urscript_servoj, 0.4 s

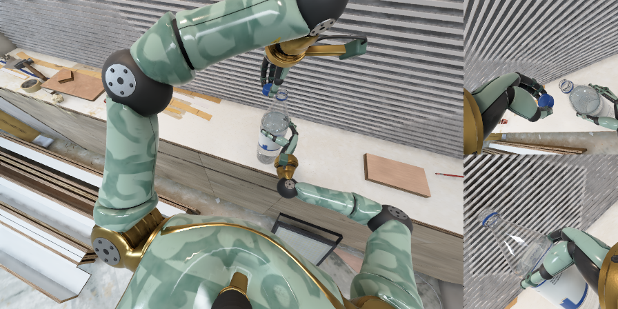R joints 69 31 82 119 -27 77 7, 476 -1 1097, 63 78 0, 78 -63 0, 81, tips 10 -7 104, 17 87 105, 2 86 105. L joints 137 5 78 66 99 99 -99, 444 43 1247, -1 -1 -100, -89 -46 1, 23, tips 12 -23 104, 20 -58 105, 4 -57 105. Torso joints 762. Camera 125 20 1485, 46 17 -87, 34 -94 0
servoj([1.1997, 0.5348, 1.4392, 2.0743, -0.4745, 1.3473, 0.1224]) # right
rq_move(0) # right
set_thumb([0.010, -0.007, 0.104]) # right
set_index([0.017, 0.087, 0.105]) # right
set_middle([0.002, 0.086, 0.105]) # right
servoj([2.3907, 0.0841, 1.3558, 1.1497, 1.7197, 1.7283, -1.7204]) # left
rq_move(184) # left
set_thumb([0.012, -0.023, 0.104]) # left
set_index([0.020, -0.058, 0.105]) # left
set_middle([0.004, -0.057, 0.105]) # left
set_torso([0.762])

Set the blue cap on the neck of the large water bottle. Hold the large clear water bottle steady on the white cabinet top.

servoj([1.1875, 0.5604, 1.4243, 2.0930, -0.4955, 1.3462, 0.1332]) # right
rq_move(47) # right
set_thumb([0.018, 0.038, 0.102]) # right
set_index([0.017, 0.056, 0.108]) # right
set_middle([0.003, 0.063, 0.103]) # right
servoj([2.2882, -0.2907, 1.3036, 0.5523, 1.6821, 1.7685, -1.8759]) # left
rq_move(231) # left
set_thumb([0.016, -0.055, 0.089]) # left
set_index([0.018, -0.040, 0.098]) # left
set_middle([0.004, -0.041, 0.098]) # left
